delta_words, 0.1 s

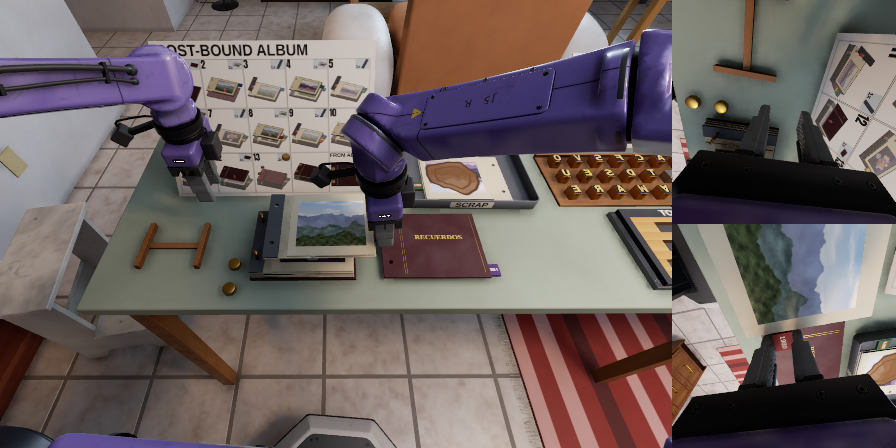R 81 456 322, 14 99 0, 0 0 100, 23. L -236 445 418, 0 100 1, 0 -1 100, 35. Base. Head 4 53. Camera 545, 0 80 60, 100 0 0

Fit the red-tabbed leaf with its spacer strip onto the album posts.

R left 31 down 4 near 1 tipaway 0 close 10 L right 0 B500500500 E500500
